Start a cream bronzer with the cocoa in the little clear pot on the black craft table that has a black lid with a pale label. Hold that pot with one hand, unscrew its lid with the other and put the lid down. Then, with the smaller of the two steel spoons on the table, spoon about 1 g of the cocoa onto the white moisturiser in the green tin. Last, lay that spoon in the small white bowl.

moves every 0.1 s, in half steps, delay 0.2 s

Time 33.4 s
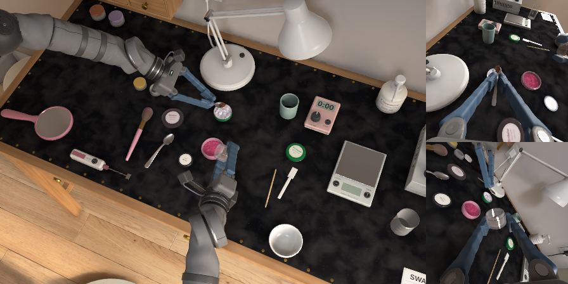C563 R493765379516536592553419523036e465744237 L482778423578559478473500404003e372686412

hold
hold
hold
L502500496484488503500e496504501
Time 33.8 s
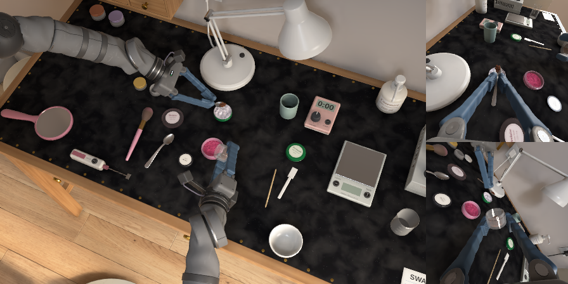C563 R493765379516536592553419523036e465744237 L482778424578559478473500404003e372686412

L501500492467476508500e493506501
L501500486445460514500e487508503
L501500483429448520500e487506503
L501498480416438523500e491500502
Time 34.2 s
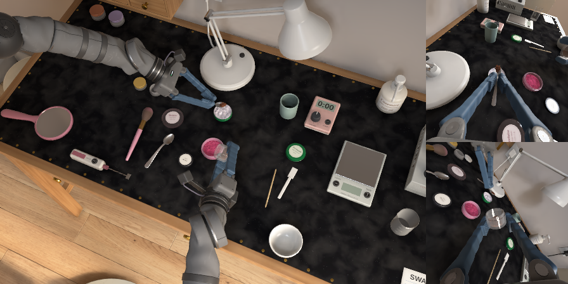C563 R493765379516536592553419523036e465744237 L482778423578558478480491403003e371686412

L503498479408432525500e496496501
L503498479405428528500e497494503
L503498482405428528500e501492502
L504498483411434526500e503494500
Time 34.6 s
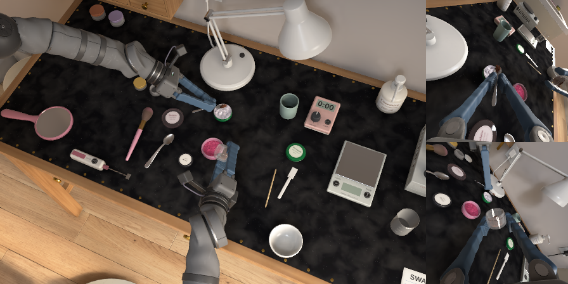C563 R493765379516536592553419523036e465744237 L482778420578558478513450415003e370686413

L506496489418438522500e507492499
L508494491425444521500e507494499
L508494493428446521500e507494499
L507494496432448520500e506494498
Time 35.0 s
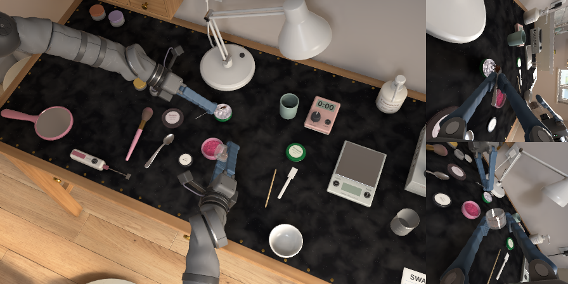C563 R493765379516536592553419523036e465744237 L483777418578558478546422456003e371685413

L509494498434450518500e506496498
L508492501434450518500e506496498
L510490502435452517500e507496499
L508490503439456516500e506496498
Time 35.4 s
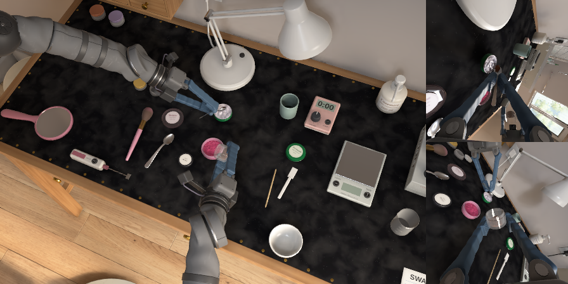C563 R493765379516536592553419523036e465744237 L484777417578559478559419495003e371685413

L508492503451464514500e506498498
L507494502467476511500
L504496502481486506500
hold
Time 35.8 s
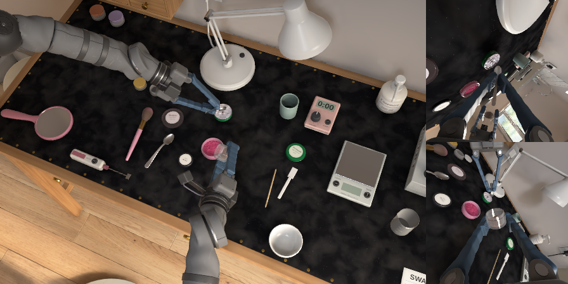C563 R493765379516536592553419523036e465744237 L485775417578558478562430534003e372684412

hold
L500500500
hold
hold
